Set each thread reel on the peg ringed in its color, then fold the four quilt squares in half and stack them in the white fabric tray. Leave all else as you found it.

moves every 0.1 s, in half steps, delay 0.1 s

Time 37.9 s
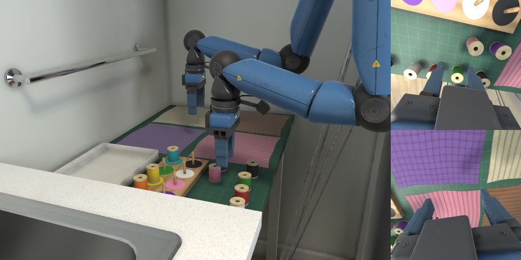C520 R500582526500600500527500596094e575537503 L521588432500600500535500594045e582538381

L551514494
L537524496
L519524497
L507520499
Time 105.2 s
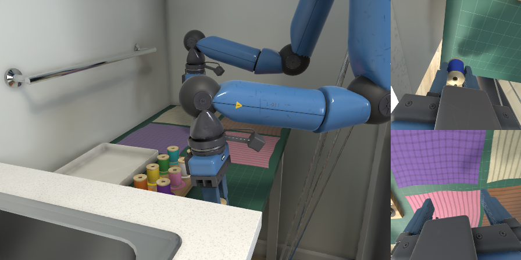C520 R500582526500600500527500596094e575537503 L508589384513599496535500594032e579539393

L452474525
L446490530
L445498531
L443500533
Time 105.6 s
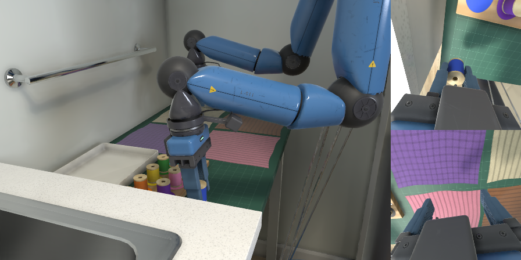C520 R500582526500600500527500596094e575537503 L497584390514599495535500594032e567540392

L443500533
L445498531
L446498533
L447500531
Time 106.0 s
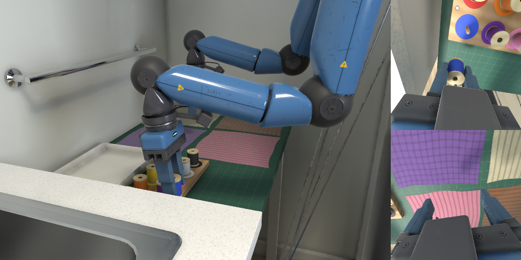C520 R500582526500600500527500596094e575537503 L485584397514599495535500594032e554539394

L452502527
L461506522
L477512513
L491514505
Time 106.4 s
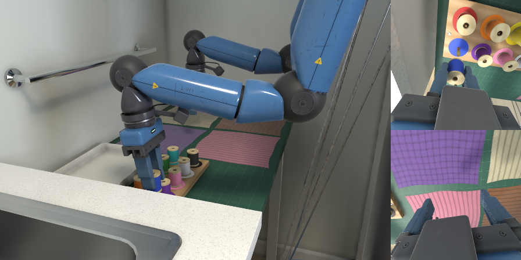C520 R500582526500600500527500596094e575537503 L475586403514599495535500594032e546537395

L499510501
L500502500
hold
hold
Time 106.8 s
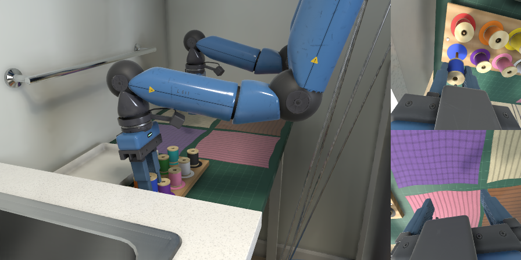C520 R500582526500600500527500596094e575537503 L475587403513599496535499594032e546537395

hold
L500502500
L499502501
L500504503499502501500
L500506503
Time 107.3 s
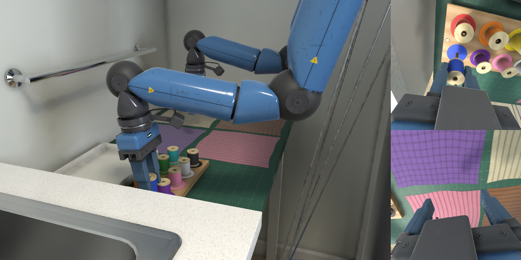C520 R500582526500600500527500596094e575537503 L474588403513599495535500594032e546537395

L501508501
L500510500
L500510500
L500510500
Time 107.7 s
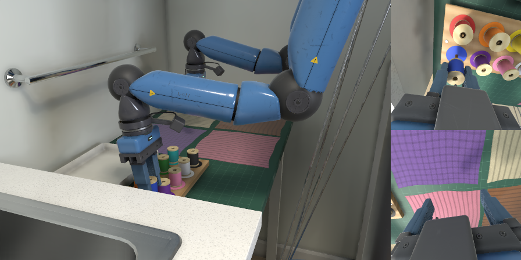C520 R500582526500600500527500596094e575537503 L474590404513599495536500593032e546537395

L500510500
L500510500
L500510500
L500510500
